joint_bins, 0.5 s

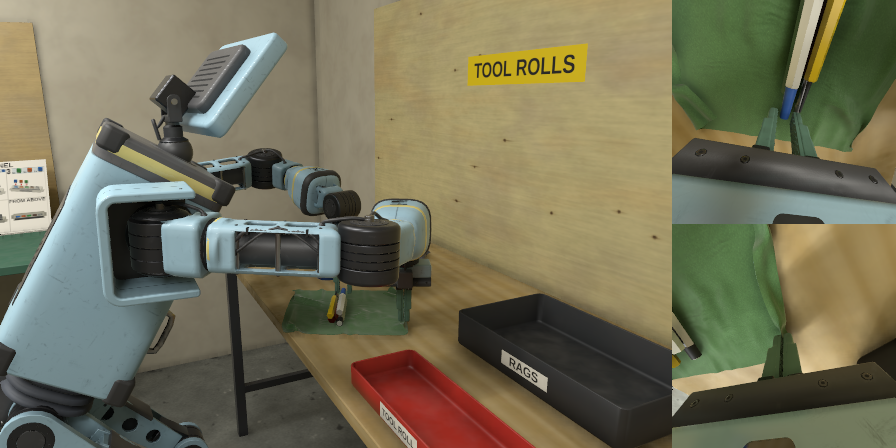R joints 120 36 -94 92 88 -85 -8, 560 -189 29, 1 0 -100, 89 -45 0, 2. L joints 128 14 -104 90 96 -77 -43, 509 20 29, 0 0 -100, -88 47 0, 19. Torso joints 342. Base. Camera 11 -1136 501, 37 90 -24, 92 -39 -2

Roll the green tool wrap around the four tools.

128 128 128 128 128 128 128 2 129 129 129 129 128 127 128 37 128 128 128 128
